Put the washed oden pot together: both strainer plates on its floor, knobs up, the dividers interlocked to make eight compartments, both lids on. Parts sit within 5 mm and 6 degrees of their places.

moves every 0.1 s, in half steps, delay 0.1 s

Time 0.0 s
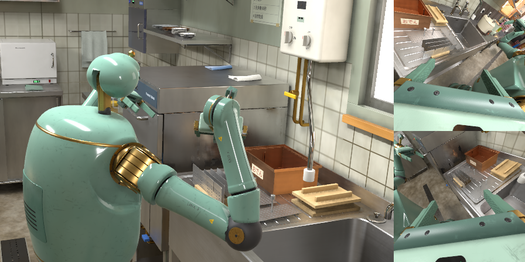C515 R520600606505551586600504492110e532639536 L457615733570545445456466416110e379648743

hold
R498496499 L498496499
R498490499e489486482 L498488499e487482499
R498480499e480474470 L498480499e479466497
R497470498e477464468 L497470498e479456497
R497462498e478456471 L497462498e480448495
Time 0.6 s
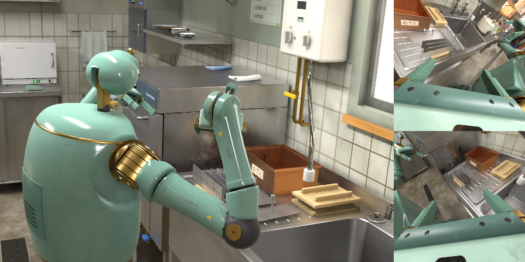C515 R520597606505551586600504492110e530635533 L457612732570546445456466417110e376644743

R498454499e478448474 L498454499e481440496
R498446499501500498500e478440474 L500448500e482434499
R498444499e481436473 L500446500501500498500e484432500
R498450499e484444479 L498452499e485440498
R500456500e486452485 L500458500e488448497
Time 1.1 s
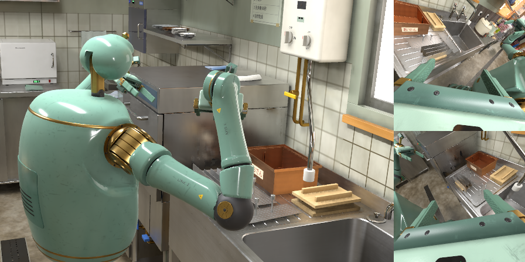C515 R520583606505551586600504492110e525620525 L456598732570545445456467416110e371627742

R500458500e486454488 L500458500e490448497
R500458500e486452488 L500456500e490448497
R500456500e486450488 L498456499e492446498
R500454500e486450488 L498456499e492446498
R500454500e488448489 L500454500e492444498
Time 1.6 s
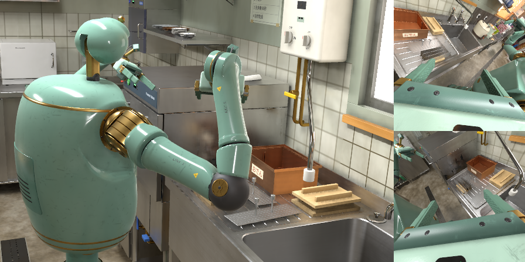C515 R520572606505551586600504492110e521607521 L456587732570545445456467416110e369612742

R500454500e488448489 L500456500e491444499
R500458500e490452490 L500458500500500500500e492448498
R501458498e490454490 L500458500e494450499
R501460498e490454490 L500458500e494450499
R500462500e491458492 L500464500e492454498
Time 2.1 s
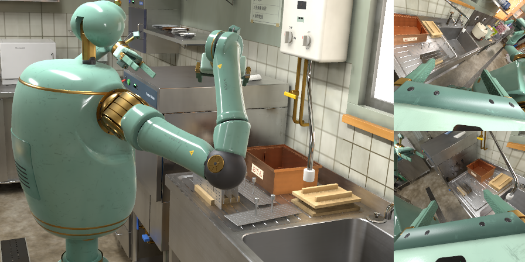C515 R520560606505551586600504492110e518593518 L456575732570545445456467416110e366598741

R497458501e492452491 L500458500e494450499
R500460500e492452491 L500460500e494452499
R500464500e492460493 L500466500e494458499
R500466500e492460493 L500466500e495458497
R500462500e491456492 L500462500e495454497
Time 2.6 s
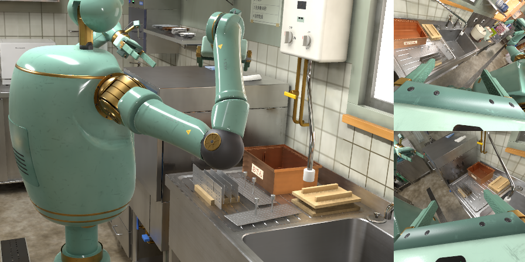C515 R520550606505551586600504492110e516581516 L457565732570545445456467416110e364585741

R500456500e492448491 L500456500e494448499
R500458500e490448490 L500458500e494448499
R500460500e490452490 L500460500e494450499
R500464500e492458493 L500466500499500502500e492454498
R500474500499500502500e493468496 L500474500e493460496
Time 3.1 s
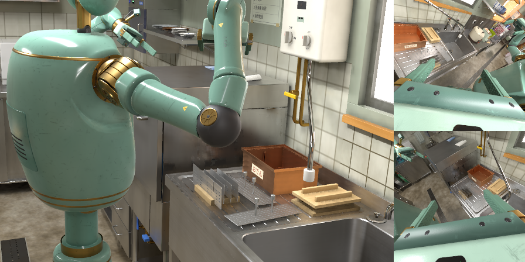C515 R520539606505551586600504492110e513567513 L457554733570545445456467416110e363571740

R500482500e492476493 L500482500e490472497
Re494486494 Le494484499
hold
hold
B500500499
